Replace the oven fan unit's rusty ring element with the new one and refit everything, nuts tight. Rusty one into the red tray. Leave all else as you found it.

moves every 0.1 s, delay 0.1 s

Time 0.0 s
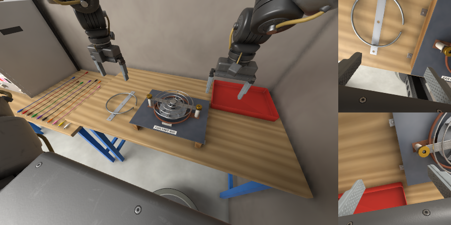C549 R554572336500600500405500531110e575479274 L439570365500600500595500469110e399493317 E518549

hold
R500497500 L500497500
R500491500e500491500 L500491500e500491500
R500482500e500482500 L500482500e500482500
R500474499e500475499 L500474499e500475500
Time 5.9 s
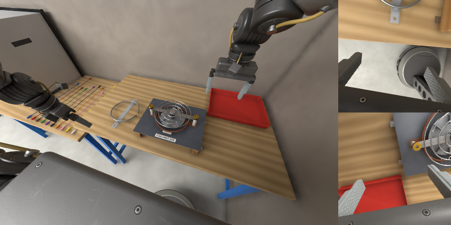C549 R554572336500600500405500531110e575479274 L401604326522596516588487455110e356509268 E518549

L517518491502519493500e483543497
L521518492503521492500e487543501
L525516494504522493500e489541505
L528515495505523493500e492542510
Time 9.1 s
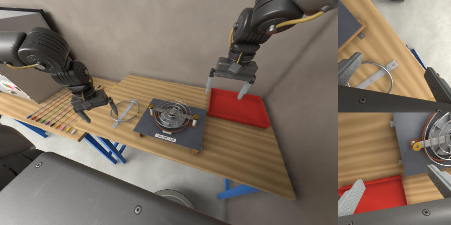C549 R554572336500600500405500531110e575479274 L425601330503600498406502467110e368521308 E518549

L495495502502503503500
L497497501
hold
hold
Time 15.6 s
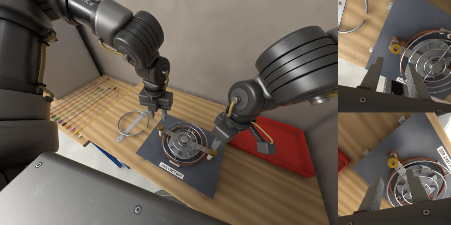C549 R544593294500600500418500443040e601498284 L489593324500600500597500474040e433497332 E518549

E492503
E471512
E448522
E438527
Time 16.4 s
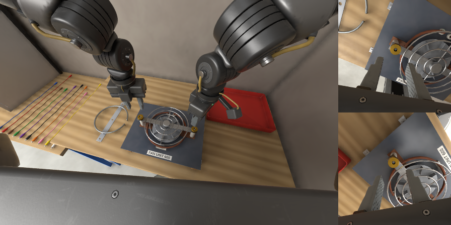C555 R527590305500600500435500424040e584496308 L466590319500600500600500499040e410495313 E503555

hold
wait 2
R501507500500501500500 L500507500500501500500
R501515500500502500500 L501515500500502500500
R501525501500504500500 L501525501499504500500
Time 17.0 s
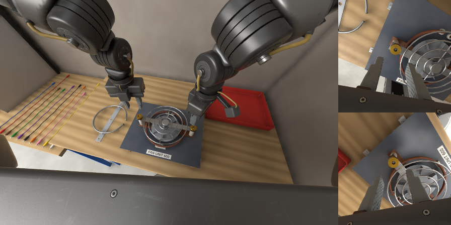C555 R526591305500600500435500424040e583496309 L465591319500600500600500500040e409495313 E503555

R501530501500504500500 L501530502499504500500
R501528501500504500500 L501528502500504500500
R501521501500503500500 L501521501501503500500
R501511500 L501511500
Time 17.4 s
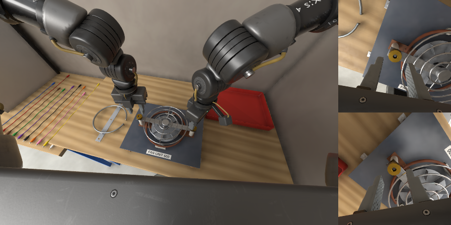C555 R527601305500600500432500427040e581504314 L466601319500600499600500495040e411502318 E503555

hold
L500500499500500500500
hold
hold
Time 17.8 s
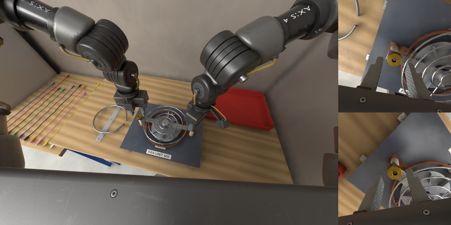C555 R527604305500600500430500428040e580507316 L466604320500600500600500493040e412505320 E503555

R500507500 L500507501
R500513499 L500514501500501500500
R500515499 L499516500
R500512500 L499513500e503507504
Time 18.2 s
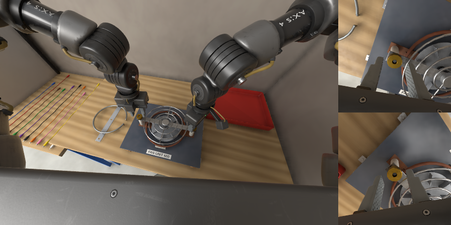C555 R527607305500600500431500428040e580508317 L466607320500600500600500493040e413507322 E503555

R500507500 L500507500
R500503499500500500476 L500502500500500500476
R500500499
L500500499
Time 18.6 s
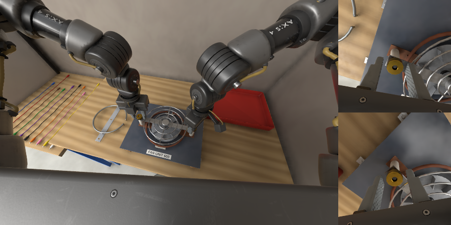C555 R527610305500600500431500428040e579511318 L466610320500600500600500492040e414508322 E503555

hold
hold
hold
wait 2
R500500500500476500500e499497499 L499500500500476500500
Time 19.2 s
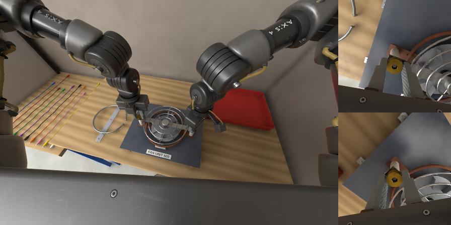C555 R527610305500600500431500428026e579511318 L466610320500600500600500492026e413508322 E503555

R500500500500451500500 L499500500500451500500
R500499500500437500500 L499500500500436500500
R500499500500434500500 L499500500500434500500e500500500
R500499500500434500500 L499500500500433500500
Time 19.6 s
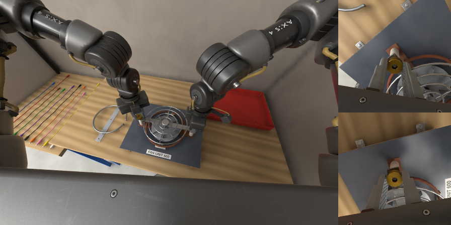C555 R527610305500600500486500401025e579511318 L466610320500600500585500552025e413509323 E503555

R500499500500434500500e500499500 L499500500500434500500
R500499500500434500500 L499500500500434500500
R500499500500434500500 L499500500500434500500e500499499
R500499500500434500500 L499500500500434500500
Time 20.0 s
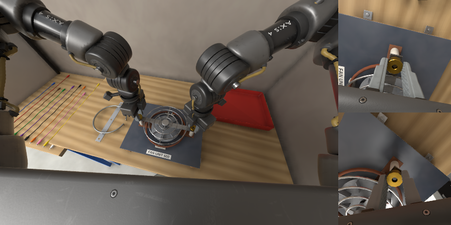C555 R527610305500600500569500427025e579512319 L466610320500600500513500599025e413509323 E503555

R500499500500434500500e501500500 L499500500500434500500
R500499500500434500500 L499500500500434500500
R500499500500434500500 L499500500500434500500e500498500
R500499500500434500500 L499500500500434500500
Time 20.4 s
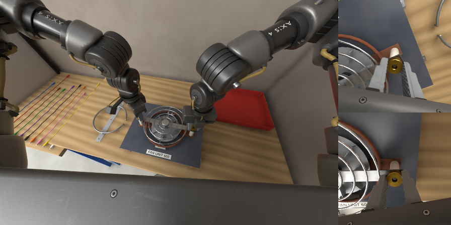C555 R527610305500600500598500519025e579512319 L466610320500600500423500564025e413509323 E503555

R500499500500435500500e500498499 L499500499500434500500
R500499500500434500500 L499500499500433500500
R500499500500434500500 L499500499500434500500e500499499
R500499500500434500500 L499500499500434500500
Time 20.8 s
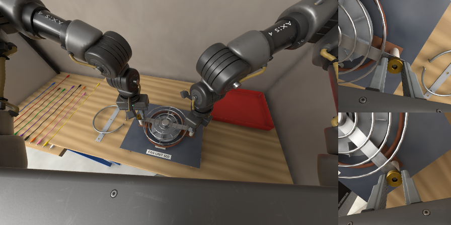C555 R527610305500600500557500582025e579512319 L466610320500600500400500491025e413509323 E503555

R500499500500434500500 L499500499500435500500
R500499500500434500500e501500500 L500500499500434500500e500499500
R500499500500434500500 L500500499500434500500
R500499500500434500500 L500500500500434500500
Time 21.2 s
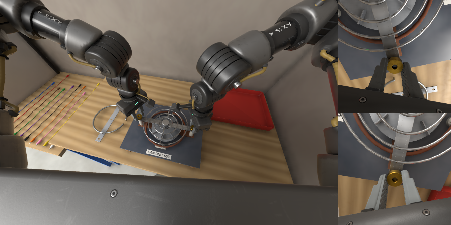C555 R527610305500600500472500596025e580513319 L466610320500600500444500417025e413509323 E503555

R500499500500434500500e500500500 L500500500500435500500e499499500
R500499500500434500500 L500500500500434500500
R500499500500438500512 L500500500500438500513
R500499500500459500500 L500500500500459500500
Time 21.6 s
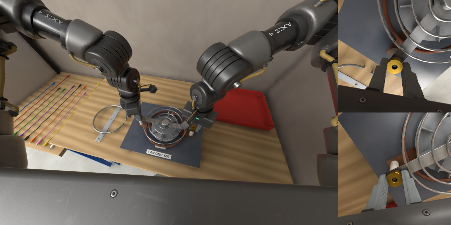C555 R527610305500600500408500539025e580513319 L466610320500600500529500404025e413509323 E503555

L500500500500482500500
hold
R500500500500504500500 L500500500500504500500
R500500500500525500500e498496499 L500500500500525500500e501497499
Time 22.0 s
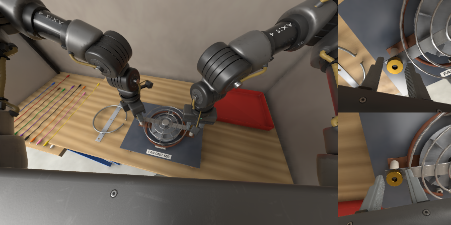C555 R527609305500600500401500514037e580514319 L466610320500600500552500415038e413510323 E503555

R500500500500548500500 L500500500500548500500
R500500500500562500500 L500499500500563500500
R500500499500565500500 L500500499500565500500e500500500
R500500500500566500500 L500500500500566500500
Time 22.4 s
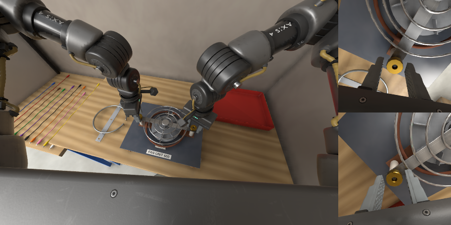C555 R527610305500600500428500570037e580513319 L466610320500600500491500400038e413510323 E503555

R500500500500566500500e499497499 L500500500500566500500e501497499
R500500500500566500500 L500499500500566500500
R500500500500566500500 L500499500500565500500
R500500499500566500500e500498499 L500500499500565500500e499500500
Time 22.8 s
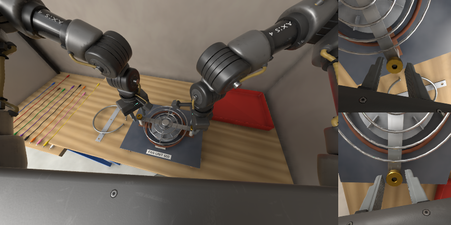C555 R527610305500600500510500600037e580513319 L466610320500600500417500444038e413509323 E503555

R500500500500566500500 L500500500500566500500
R500500500500566500500 L500500500500567500500e500498499
R500500500500565500500 L500500500500565500500
R500500500500565500500e499497499 L500500500500565500500
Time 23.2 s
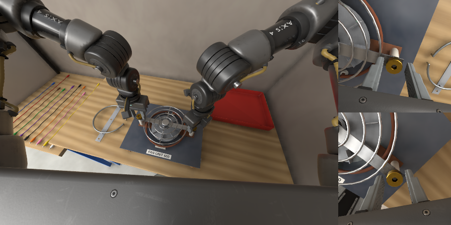C555 R527610305500600500584500555037e580512319 L466610320500600500405500530038e413509322 E503555

R500499500500565500500 L500500500500565500500
R500499500500566500500 L500500500500566500500e500498500
R500500499500566500500 L500500499500566500500
R500500500500566500500e498498499 L500500500500566500500
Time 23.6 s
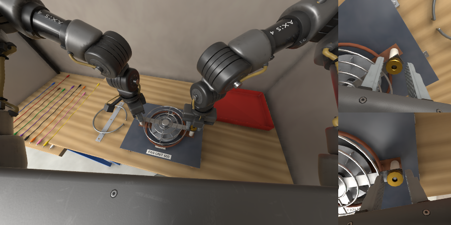C555 R527610305500600500595500470037e580512319 L466610320500600500462500593038e413509323 E503555

R500500500500566500500 L500500500500566500500
R500500500500566500500 L500500500500566500500e500499499
R500500499500566500500 L500500499500566500500
R500500500500565500500e498497499 L500499500500565500500
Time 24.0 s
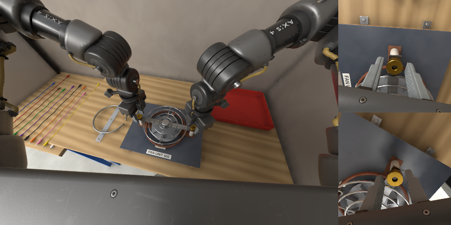C555 R527610305500600500536500407037e579511318 L466610320500600500549500587038e413509322 E503555

R501499500500565500500 L500499500500565500500
R500500500500566500500 L500500500500566500500e501498500
R500500499499562500485 L500501500500562500484
R500500500499541500500 L500500500500541500500
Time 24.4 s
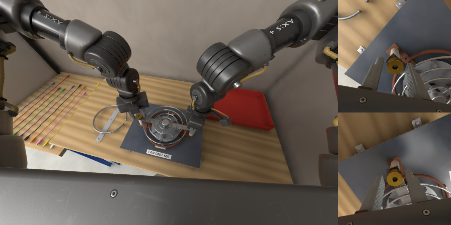C555 R527610305500600501451500413037e579511318 L466610320500600500598500518038e413509322 E503555

R500500500500518500500 L500500500500518500500
R500500500
hold
L499499500500499501494
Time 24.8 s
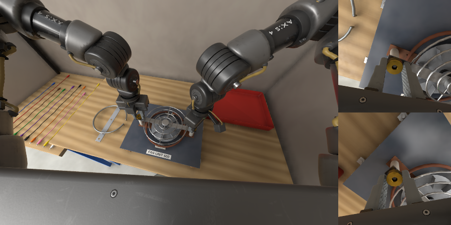C555 R527610305500600500430500429027e579511318 L466610320501600500600499491027e413509323 E503555

R500500500500499500494
hold
L499499500500500500500
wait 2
R500500500500475500500e500498499 L499499500500475500500
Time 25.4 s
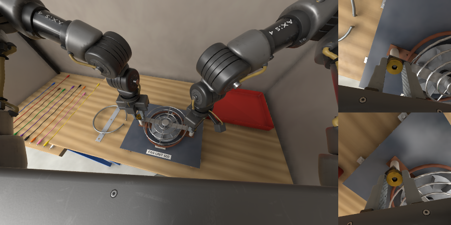C555 R527610305500600500431500428027e579511318 L466610320500600500600500492027e413509323 E503555

R500500500500451500500 L499499500500450500500
R500500500500436500500 L499499500500435500500e501497498
R500500500500434500500 L500499500500434500500
R500500500500434500500 L500499500500434500500
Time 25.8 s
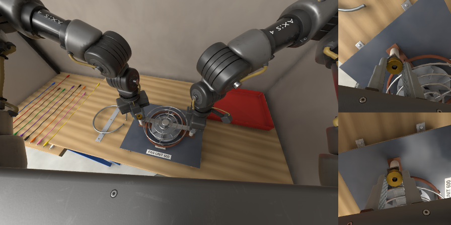C555 R527610305500600500487500401027e579511318 L466610320500600500585500552027e413509322 E503555

R500500500500435500500e500500500 L500499500500434500500
R500500500500434500500 L500499500500433500500
R500500500500434500500 L500499500500434500500e501497499
R500500500500434500500 L500499500500434500500
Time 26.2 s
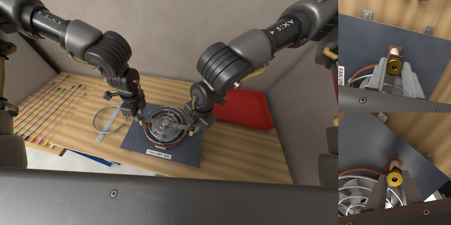C555 R527610305500600500568500427027e579511318 L466610320500600500513500599027e413509323 E503555

R500500500500434500500e500500500 L500499500500434500500
R500500500500435500500 L500499500500435500500
R500500500500434500500 L500499500500434500500e500499500
R500500500500434500500 L500499500500434500500
